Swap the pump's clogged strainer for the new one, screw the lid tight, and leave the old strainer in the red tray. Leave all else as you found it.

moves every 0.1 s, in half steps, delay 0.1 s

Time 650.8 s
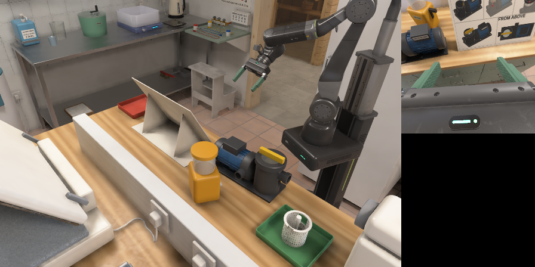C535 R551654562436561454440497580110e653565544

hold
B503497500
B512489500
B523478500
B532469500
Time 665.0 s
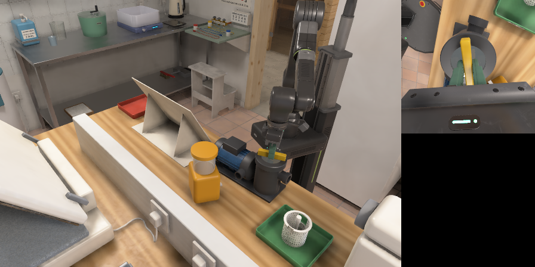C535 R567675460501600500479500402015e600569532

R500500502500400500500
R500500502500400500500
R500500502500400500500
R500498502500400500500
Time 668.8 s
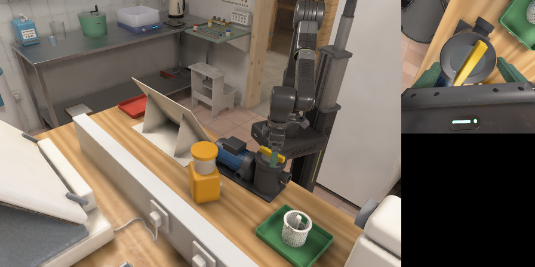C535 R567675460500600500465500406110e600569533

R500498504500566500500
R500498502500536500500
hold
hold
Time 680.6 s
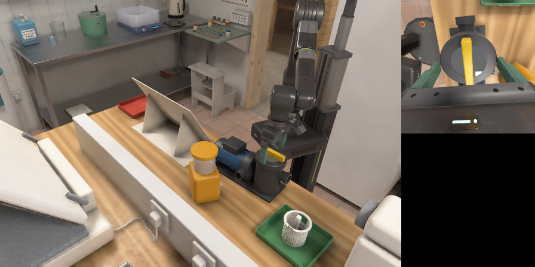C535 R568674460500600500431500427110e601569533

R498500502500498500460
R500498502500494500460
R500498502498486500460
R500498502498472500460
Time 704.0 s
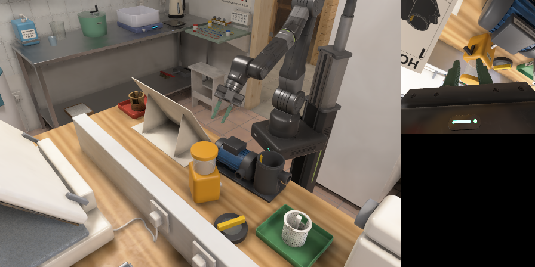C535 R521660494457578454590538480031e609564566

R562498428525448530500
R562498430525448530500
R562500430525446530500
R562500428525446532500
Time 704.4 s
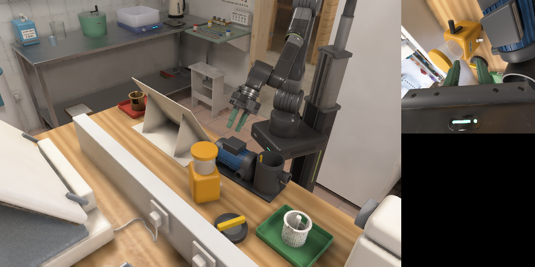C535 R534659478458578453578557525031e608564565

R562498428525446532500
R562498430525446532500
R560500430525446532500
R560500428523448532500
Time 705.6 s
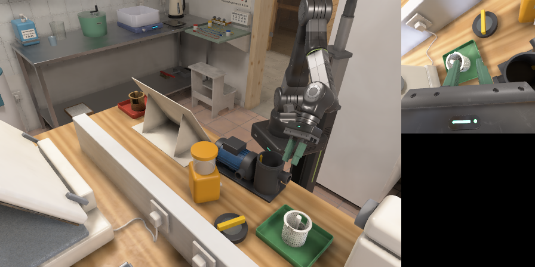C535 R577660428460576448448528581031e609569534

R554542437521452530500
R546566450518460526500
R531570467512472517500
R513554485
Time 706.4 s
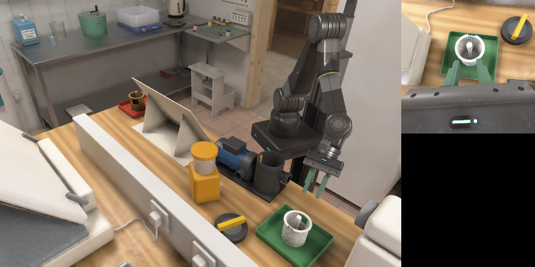C535 R589677413462576447418500558031e613576516

hold
hold
R496500504
R494500505
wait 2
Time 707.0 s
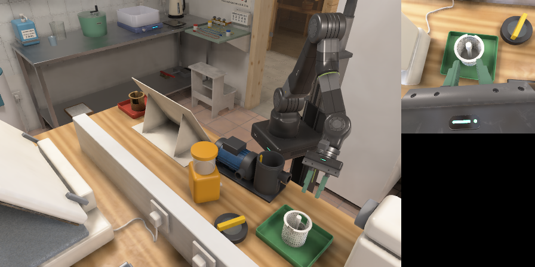C535 R589677414462576447419500558031e612576516

R493504493
R484514481
R470528463
R461538449
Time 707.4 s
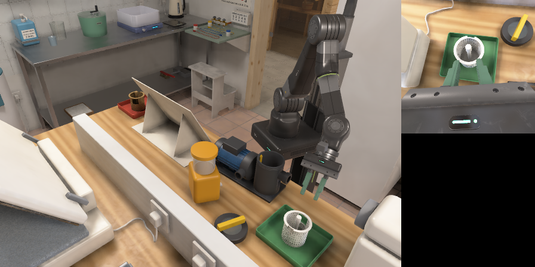C535 R586679411462576447419500558031e611579511

R462546453
R473550464
R482542480
R491530489
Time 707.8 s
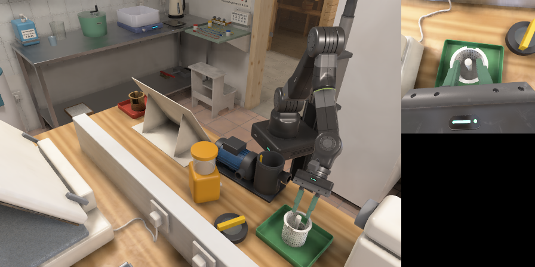C535 R579690401462576447419500558031e608586499

R496512496
hold
hold
hold
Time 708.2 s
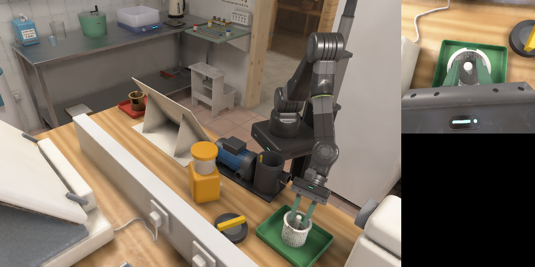C535 R578693400462576447419500558031e607587498

R500500502
R500500502500500500469
hold
hold
hold
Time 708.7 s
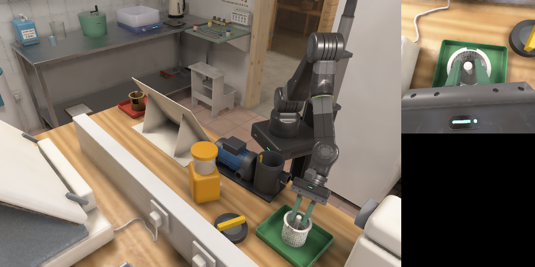C535 R578693400462576447419500558015e607587498

hold
hold
R500490502
R500476502
R500448504
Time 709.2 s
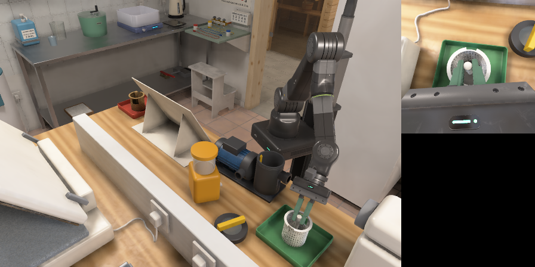C535 R578691400462576447419500558015e608586499

R500418504500502500500
R499398508500504500500
R497390512502508498500
R494388525503518494500
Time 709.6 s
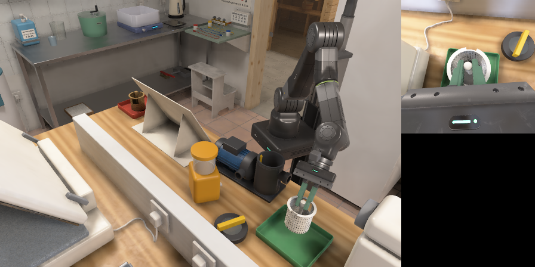C535 R578674401461576447420500560015e609581507

R492394543507528489500
R487414559509538487500
R484446570509548485500
R483474576509554487500
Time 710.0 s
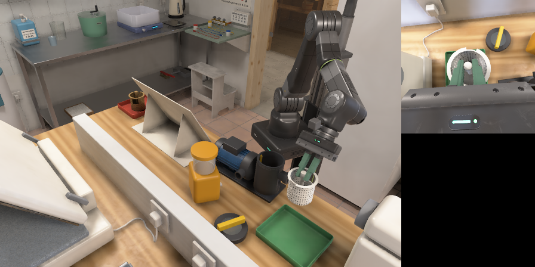C535 R576653411458582461436504577015e610574518

R483492578509558491500
R483498580510558495500
R481500580508558499500
R481500580506558503500
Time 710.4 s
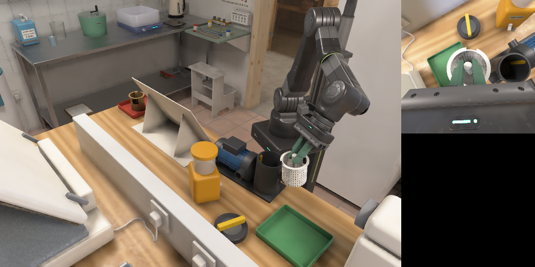C535 R573651430451586488478501598015e610572523

R481500580507560505500
R483500580507558509500
R481498580505558514500
R483498578504556518500
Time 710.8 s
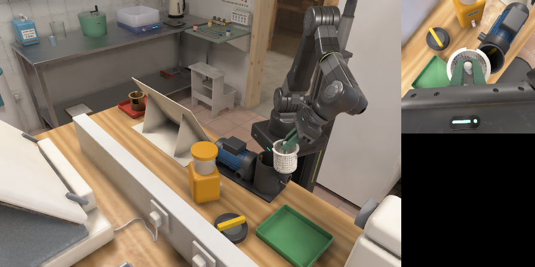C535 R569651447447583514521497598015e610572524

R483500574504552520500
R486504562504542518500
R490508541501528514500
R494508523501514508500
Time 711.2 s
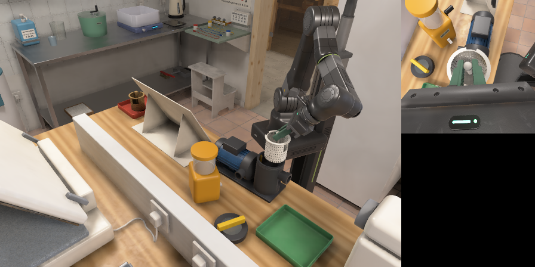C535 R567652458444577531548499588015e609572524

R497504510500506504500
hold
hold
hold
R498512502
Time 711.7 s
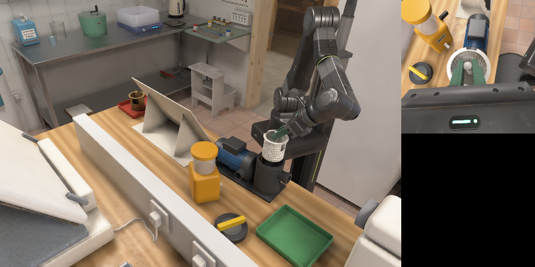C535 R566653460444575534552500586015e609572524

R498530502500498500500
R498550502
R498562502
R498568504
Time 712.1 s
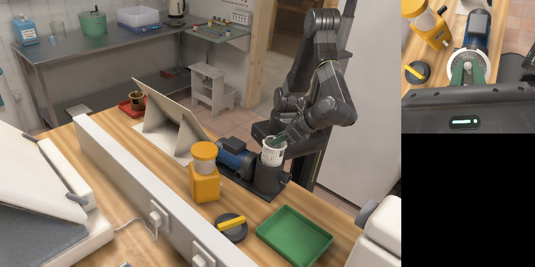C535 R566663460443575534551500586015e610574520

R496566504
R496552504
R498534504
R500516502
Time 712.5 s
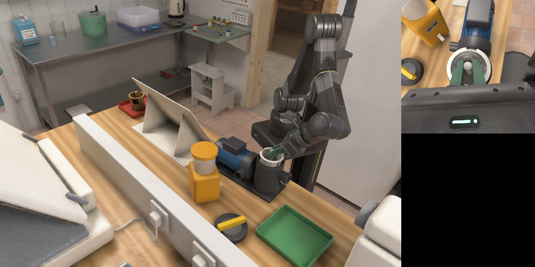C535 R566675461443575534551500586015e610577514

R500504502
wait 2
R500500502
R500502504
R500506504
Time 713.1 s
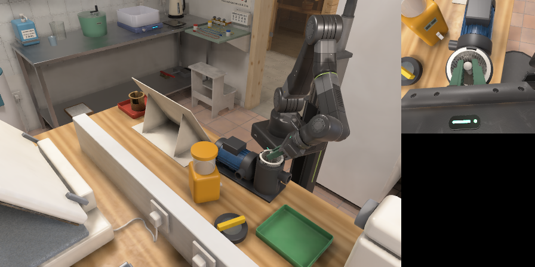C535 R566676461443575534551500586015e610577514

R498508502
R498510502
R500510502
R500510502
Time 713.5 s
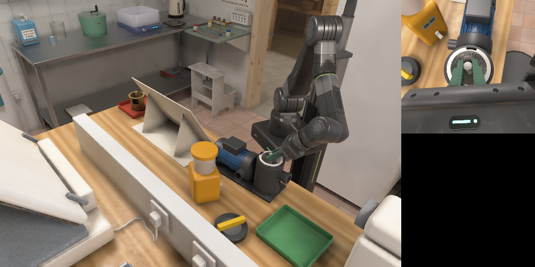C535 R566678461443575534551500586015e610577513

R500510502
R500510502
R500510502
R500510502
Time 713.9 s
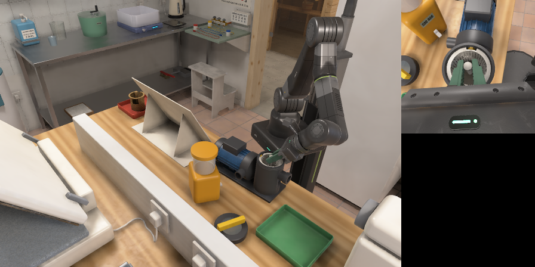C535 R566680461443575534551500586015e610578511

R500510502
R500510502
R498510502
R498510502
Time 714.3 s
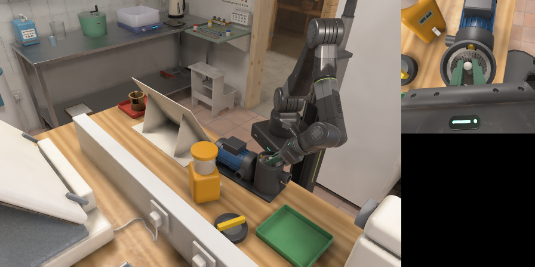C535 R566683461443575534551500586015e610579510

R500510502
R500508502
hold
hold
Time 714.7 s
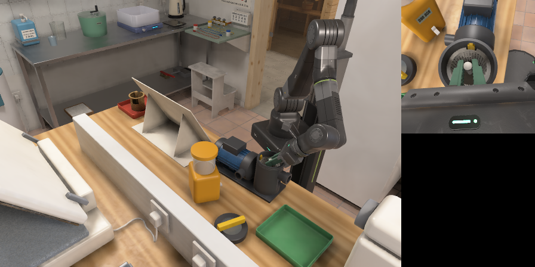C535 R566684461443575534551500586015e610579509

R500500502
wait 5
R500500502500500500516
hold
hold
hold
hold
R498498502
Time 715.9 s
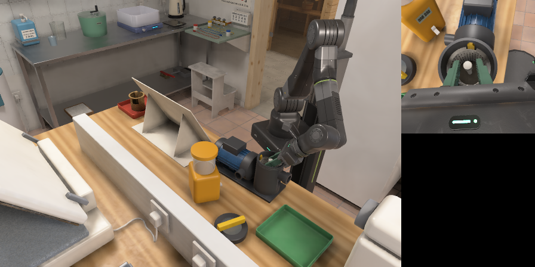C535 R566684461443575534551500586031e610579509

R500490500
R504476498
R508456495498502498500
R507432493496504498500
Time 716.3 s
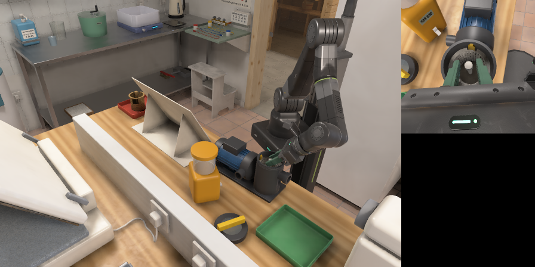C535 R567679460444576533552500586031e610578512

R496436482486514501500
R479470468472532503500
R464496455462546501500
R459502452458552502500
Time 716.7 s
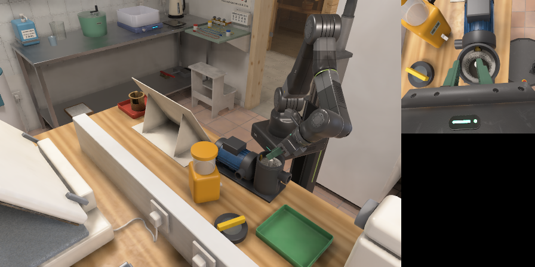C535 R563671453450581530569516571031e607577513

R460502453460552500500
R462502455462552499500
R462502455464554497500
R462502455466554497500
